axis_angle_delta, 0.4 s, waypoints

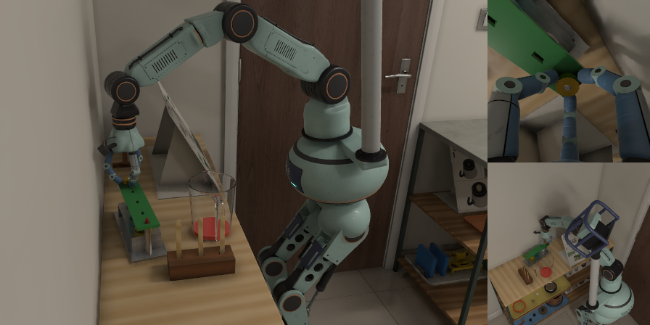R 588 167 110, 0 0 -100, 39 -92 0, 31, tips 0 -24 146, 22 9 145, -18 13 146. Base. Camera 576 1390 697, -22 -89 -41, -97 23 3

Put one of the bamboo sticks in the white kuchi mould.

position: 0.0 0.0 2.0; rotation: -0.52 -0.68 0.52 0.1; gripper: 3.1; thumb: 0.0 0.0 0.0; index: 0.0 -0.1 0.0; middle: -0.2 0.1 0.0
base: 0.0 0.0 0.0
